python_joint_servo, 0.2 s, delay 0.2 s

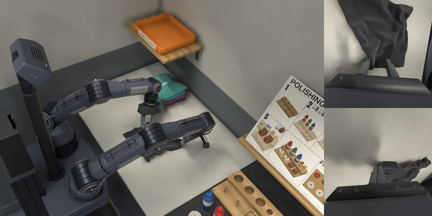R joints 7 51 4 59 -2 82 86, 570 -202 32, -21 36 -91, -98 -9 19, 2. L joints 127 -66 118 76 48 86 -98, 474 -11 36, -28 -20 -94, -96 6 28, 44. Torso joints 399. Base. Camera -160 -1043 1404, 40 57 -72, 83 -55 3
right.servo_j([0.115, 0.888, 0.068, 1.025, -0.041, 1.440, 1.501])
right.gripper.move(0.002)
left.servo_j([2.210, -1.160, 2.061, 1.329, 0.837, 1.499, -1.714])
left.gripper.move(0.044)
torso.move(0.399)
base.move(0.000, 0.000, 0.000)

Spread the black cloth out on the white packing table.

right.gripper.move(0.005)
left.servo_j([2.186, -1.095, 2.010, 1.306, 0.805, 1.525, -1.694])
